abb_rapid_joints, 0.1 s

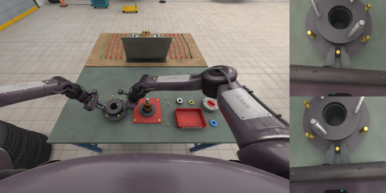R joints 80 8 -111 78 -38 5 -110, 474 136 56, -1 49 -87, 100 0 -1, 11. L joints 93 61 -128 90 -39 27 -147, 472 285 57, -1 -50 -87, -100 0 1, 11. Torso joints 785. Base. Head 0 55. Camera 136 6 684, 56 0 -83, 0 -100 0
T_ROB_R: MoveAbsJ [79.8,8.0,-110.9,77.5,-38.2,5.1,-109.9], vmax, fine, tool0;
T_ROB_R: g_MoveTo 11.2;
T_ROB_L: MoveAbsJ [92.9,61.2,-128.0,89.6,-39.1,27.2,-147.3], vmax, fine, tool0;
T_ROB_L: g_MoveTo 11.2;
Set_torso [784.8];
Set_base [0.0,0.0,0.0];
Set_head [-0.1,55.1];

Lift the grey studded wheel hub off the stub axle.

T_ROB_R: MoveAbsJ [79.4,8.3,-111.1,77.7,-37.6,4.8,-110.4], vmax, fine, tool0;
T_ROB_R: g_MoveTo 0.4;
T_ROB_L: MoveAbsJ [92.0,61.2,-127.8,89.0,-38.2,27.2,-147.5], vmax, fine, tool0;
T_ROB_L: g_MoveTo 0.0;
Set_torso [786.4];
Set_base [0.0,0.1,0.0];
Set_head [0.1,55.1];
